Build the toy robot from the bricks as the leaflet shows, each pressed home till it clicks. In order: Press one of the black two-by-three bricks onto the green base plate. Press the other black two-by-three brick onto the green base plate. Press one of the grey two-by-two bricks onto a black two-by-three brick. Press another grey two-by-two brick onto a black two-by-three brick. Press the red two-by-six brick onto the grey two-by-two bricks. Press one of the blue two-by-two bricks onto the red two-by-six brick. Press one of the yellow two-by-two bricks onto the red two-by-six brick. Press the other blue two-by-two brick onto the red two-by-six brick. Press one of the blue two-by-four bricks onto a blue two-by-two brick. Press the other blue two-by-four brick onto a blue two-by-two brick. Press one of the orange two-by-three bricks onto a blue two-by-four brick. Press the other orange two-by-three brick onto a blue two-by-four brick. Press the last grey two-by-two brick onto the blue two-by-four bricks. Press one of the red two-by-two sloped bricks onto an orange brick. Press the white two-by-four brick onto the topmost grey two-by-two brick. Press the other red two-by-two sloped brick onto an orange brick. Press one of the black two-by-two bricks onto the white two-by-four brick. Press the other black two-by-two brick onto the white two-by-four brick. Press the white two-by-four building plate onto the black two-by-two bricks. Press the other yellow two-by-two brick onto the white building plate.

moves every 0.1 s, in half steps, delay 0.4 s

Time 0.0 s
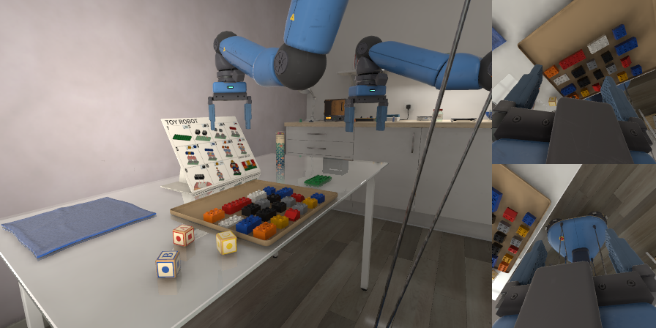C511 R591519457500600500599500517094e635484394 L489514452500600500599500517094e527480386

hold
B500501504
B501503514
B502506526
B503508539
B503511550
B503513560
B504515567
B504515572
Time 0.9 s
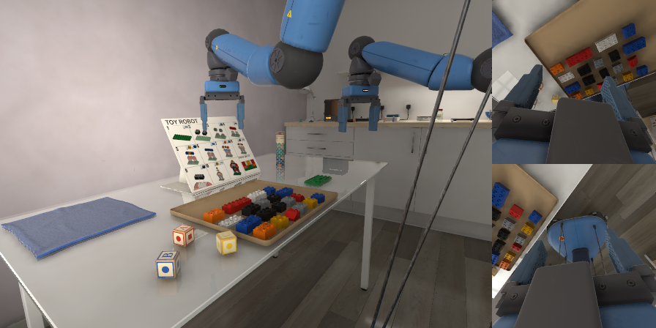C511 R584519456500600500597500522094e632484396 L482514445500600500597500522094e524480383

B504516573
B504516573
B504515570
B503514565
B503512557
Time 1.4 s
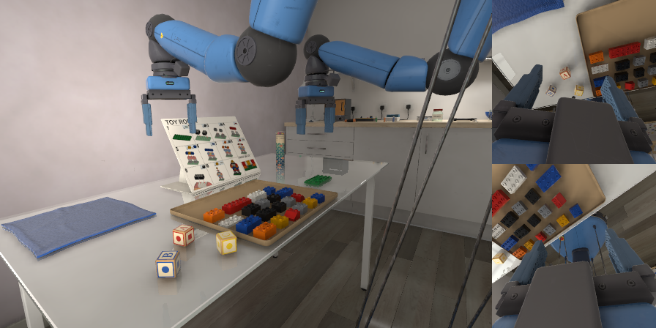C511 R544519447500600500588500548094e606484402 L448514409500600500588500548094e506480358

B503510547
B502507535
B501505522
hold
hold
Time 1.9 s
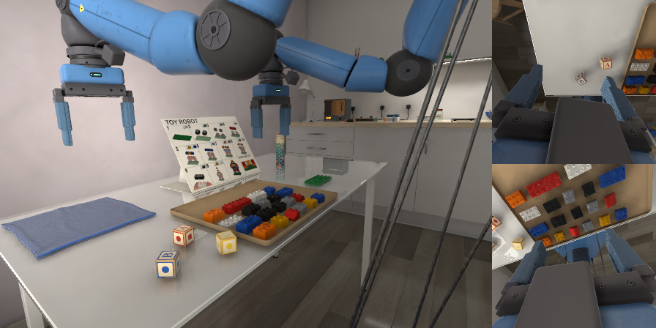C511 R513519430500600500574500567094e584484401 L430515371500600500574500567094e497480336

hold
hold
hold
hold
hold
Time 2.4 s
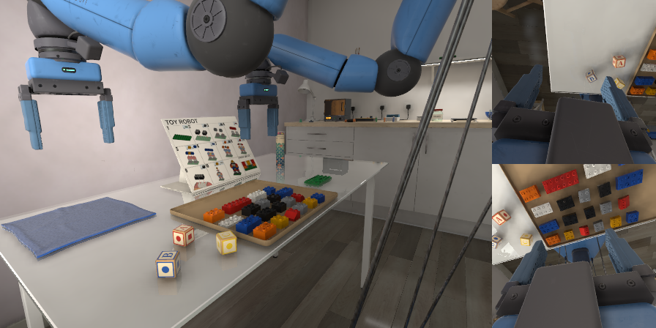C511 R509519427500600500572500570094e581484401 L428514365500600500572500570094e496480332

R500510500e500510500 L500510500e500510500
R502526501e500526500 L502526501e500526500
R502540501e500538500 L502540501e500538500
R500548500e503542499 L500548500e503542499
R498548499e503542499 L500548500e503542499
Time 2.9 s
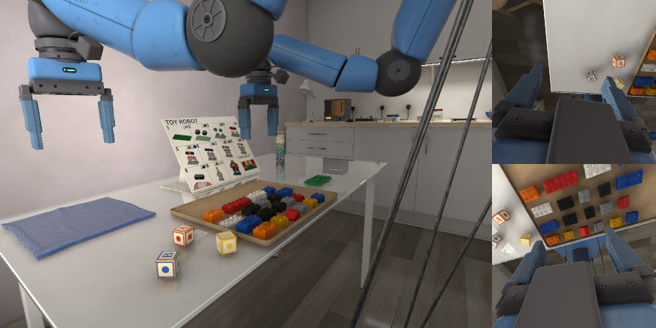C511 R509520427500600500572500570094e581485401 L428515365500600500572500570094e496481332

R500542500e500540500 L500542500e500542500
R500530500e497540501 L500530500e497540501
Re497526501 L500512500e497526501
hold
hold
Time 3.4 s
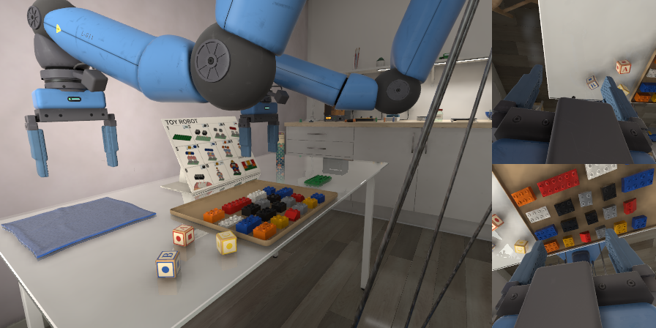C511 R509531427500600500572500570094e581493401 L428527365500600500572500570094e497490332

hold
hold
R496518498500526500460
R492534498500550500460
R491542500500562500460
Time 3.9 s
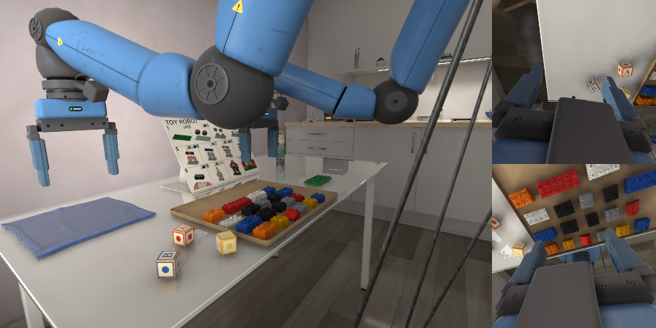C511 R509533427500600500572500570094e581499401 L428529365500600500572500570094e496495332

R489544499500568500460
R489544499500568500467
R489544499500568500500
R489544499501568503500
R487544498501570503500
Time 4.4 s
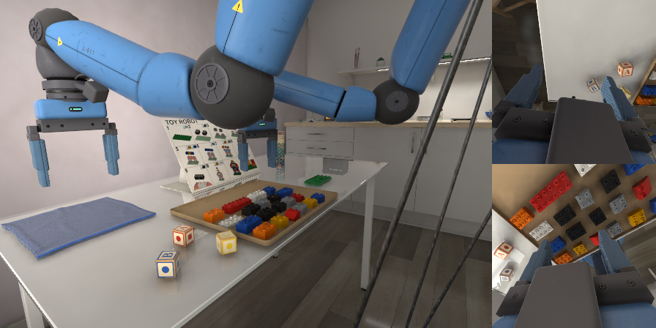C511 R507542427501600500595500532060e581499401 L428529365500600500572500570094e496495332

R489544499500568500500
R489544499500566500500
R489542499500556500500
R492536498499542502500
R496520498501522503500
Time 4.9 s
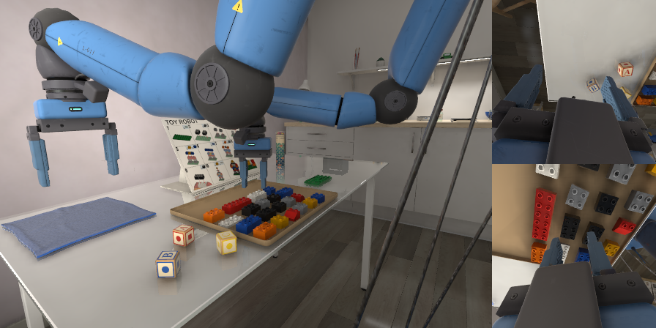C511 R504555427500600500595499468041e579499401 L428529365500600500572500570094e496495332

R500506500502506501500
hold
L501500498
hold
hold
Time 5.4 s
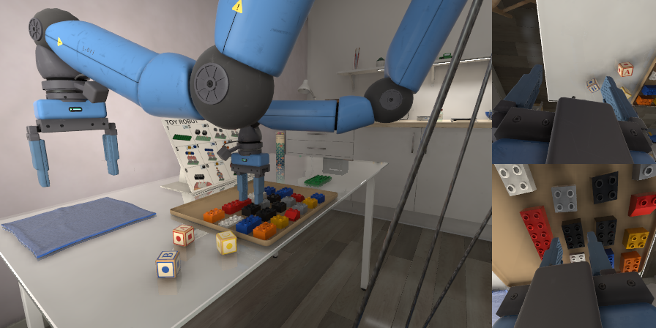C511 R502562427500600500579500439041e578498401 L428529365500600500572500570094e496495332

hold
R500514500
R500530500
R500532500
R500524500
R500512500
R500504500
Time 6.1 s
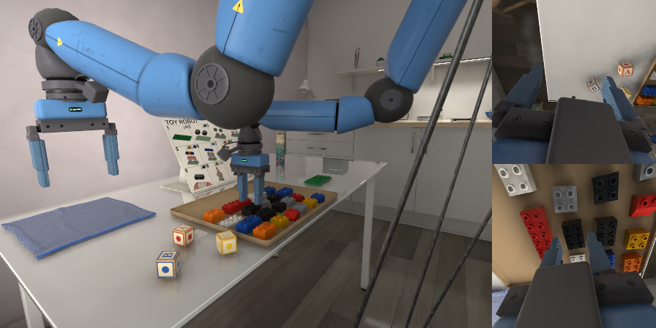C511 R502564427500600500580500440041e578498401 L428529365500600500572500570094e496495332

hold
hold
R500498500500500500460
hold
hold
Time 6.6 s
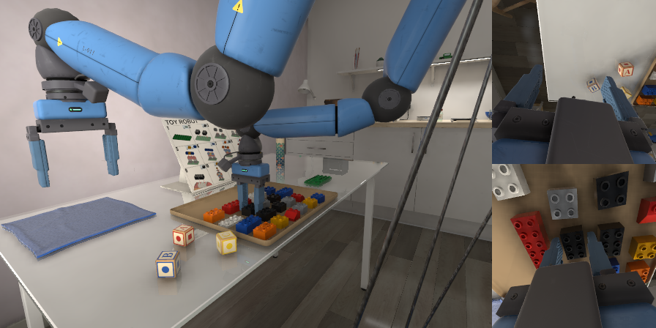C511 R502569427500600500580500440041e577498401 L428529365500600500572500570094e496495332

hold
hold
hold
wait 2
R500480500
R503460504500498500500
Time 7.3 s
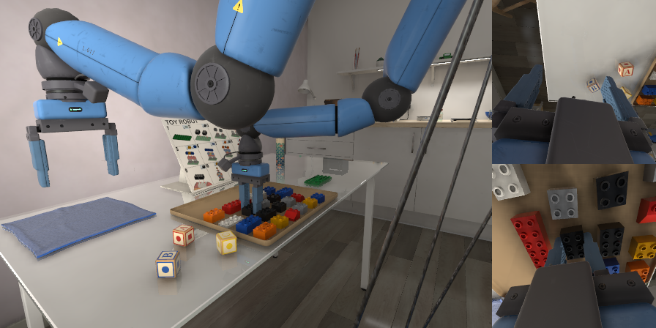C511 R502569427500600500580500440030e577498401 L428529365500600500572500570094e496495332

R518454522500488500500
R536456545498476499500
R551474564498468499500
R559490574500464500500
R561500578501464498500
R561500578501464498500
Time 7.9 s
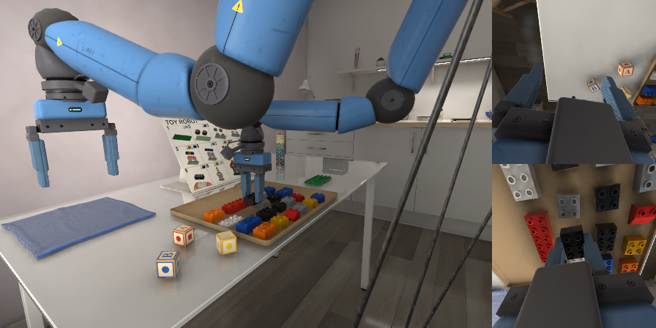C511 R505561430500600500583500445030e579498401 L428529365500600500572500570094e496495332

R561500578503464499500
R561500578503464499500
R561500578500464500500
R561500578500464500500
R561500578501464498500
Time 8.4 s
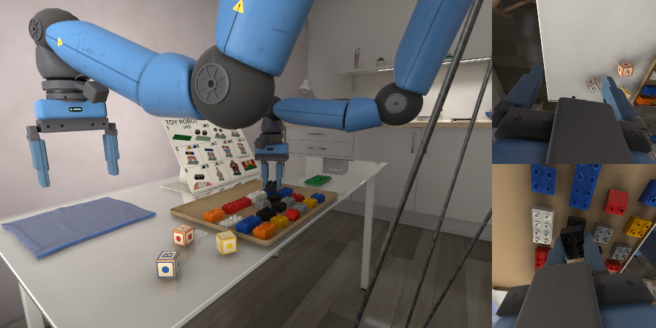C511 R523559453500600500598500479030e587500406 L428529365500600500572500570094e496495332

R561500578501464498500
R560498577500464500500
R560500577502464501500
R561500578503464499500
R560498580501462498500
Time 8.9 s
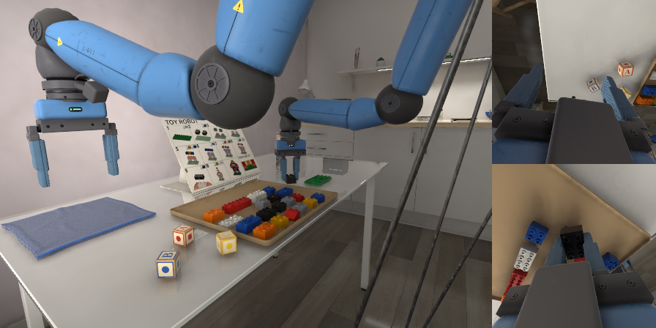C511 R540559474500600499599500514030e590499413 L428529365500600500572500570094e496495332

R561498578501462498500
R560500577502464501500
R560500577502464501500
R560498577501464498500
R559502574501466498500
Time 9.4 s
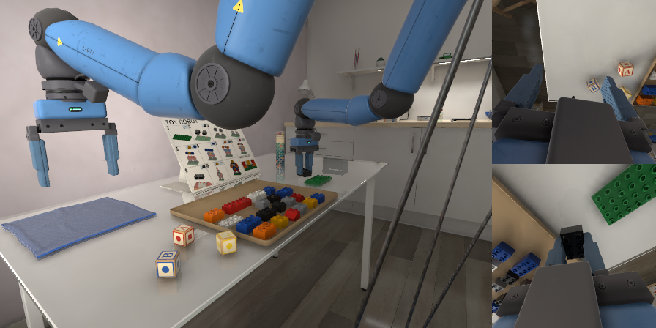C511 R555559494500600499590500544030e591497422 L428529365500600500572500570094e496495332

R554506570500468500500
R541512552500476500500
R526516533503486499500
R513512513503492499500
hold
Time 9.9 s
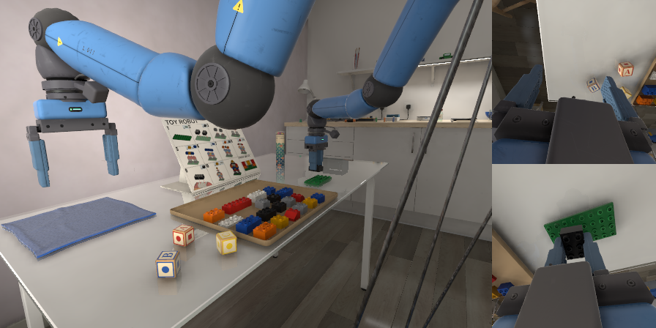C511 R571560515500600499570500571030e593489438 L428529365500600500572500570094e496495332

R499500497500500500500
R498500499
hold
hold
hold
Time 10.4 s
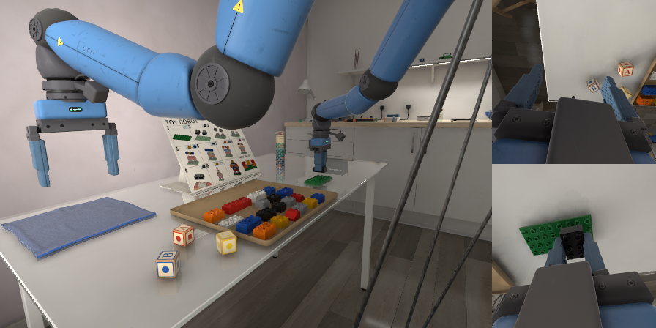C511 R576562521500600500563500578030e594484446 L428529365500600500572500570094e496495332

hold
R501510503
R500520504
R500520504
R499516502
R500514500
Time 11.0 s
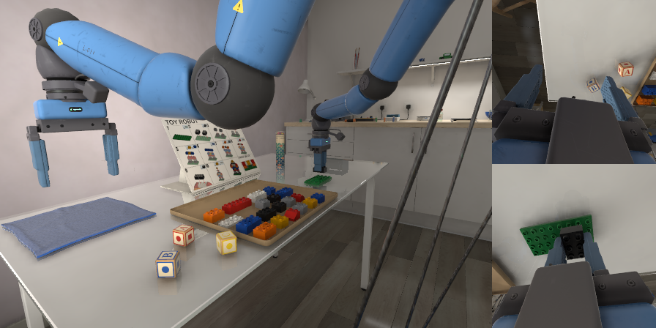C511 R576563521500600500563500578030e594484446 L428529365500600500572500570094e496495332

R500512500
R501512498
R501516498
R501522498
R501524498 L500500504
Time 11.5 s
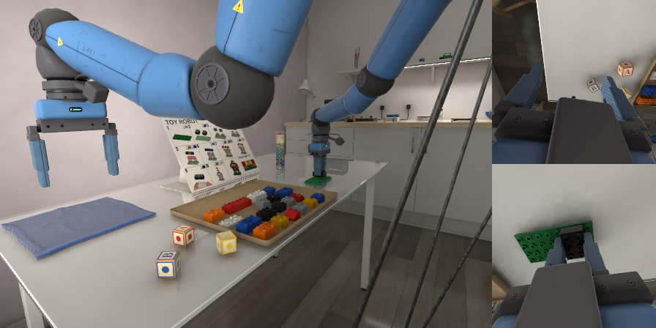C511 R576568522500600500563500578030e594481449 L428529365500600500572500570094e496495332

R501512498
R501504498
R501500498
hold
hold
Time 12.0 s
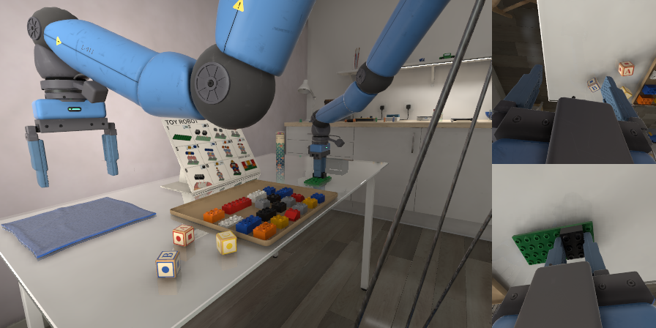C511 R576569522500600500563500578030e593480451 L428529364500600500572500570094e496495332

hold
R501500498500500500511
hold
hold
hold
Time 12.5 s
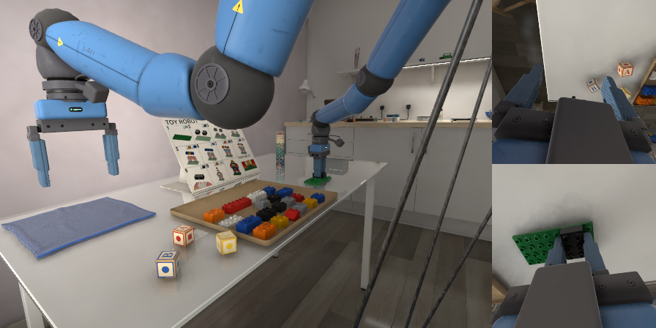C511 R576569522500600500563500578030e594481449 L428529365500600500572500570094e496495332

hold
hold
R500488500
R500468500
R490456484500508500500
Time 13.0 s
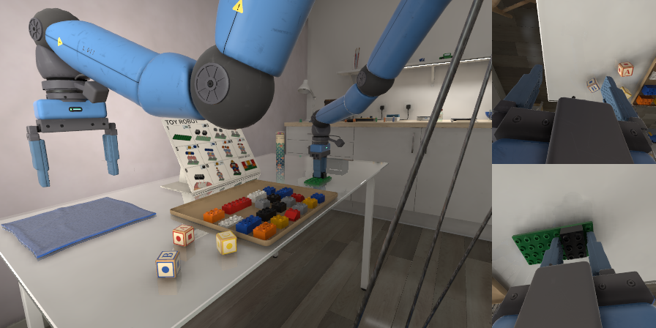C511 R576569522500600500563500578041e594481449 L428529365500600500572500570094e496495332

R475456456500522500500
R460468433500532500500
R451484419500536500500
R448496413498538499500
R446500412497538501500
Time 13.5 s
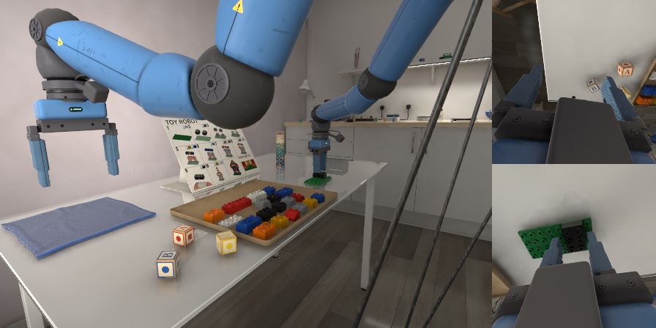C511 R575562519500600500566500575041e594487441 L428529365500600500572500570094e496495332

R448500413499538502500
R448500413500538500500
R446500412498538499500
R446500412497538501500
R448500413499536502500
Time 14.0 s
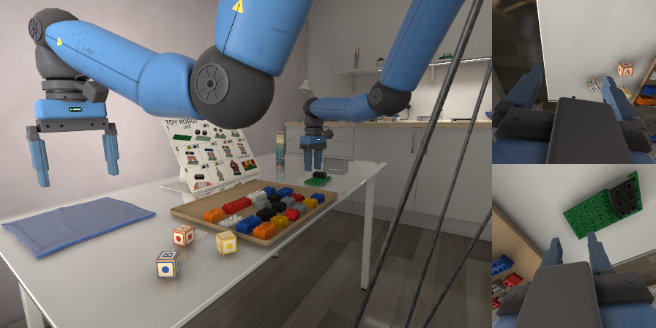C511 R561558497500600500588500548041e593497422 L428529365500600500572500570094e496495332

R448500413500536500500
R447498415500538500500
R447498415499538502500
R449500414499536502500
R449500414499536502500
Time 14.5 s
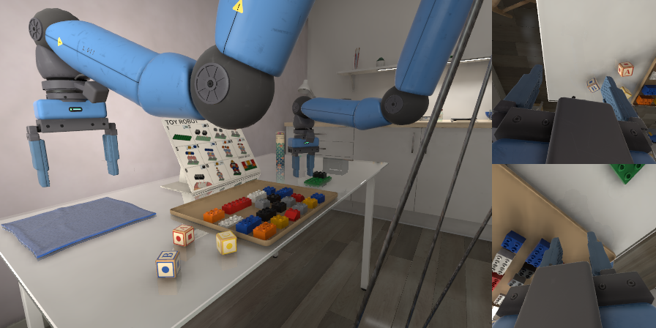C511 R548558476500600500598500518041e594500410 L428529365500600500572500570094e496495332

R448498413497538501500
R445498414497538501500
R447498415500538500500
R447498415500538500500
R446502417499536502500
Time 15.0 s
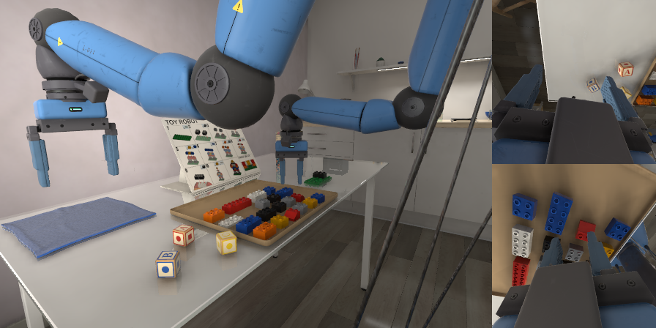C511 R532558450500600501598500479041e595502400 L428529365500600500572500570094e496495332

R449506418499536502500
R458514432499530502500
R472526457497520501500
R486524479497512501500
R495510493
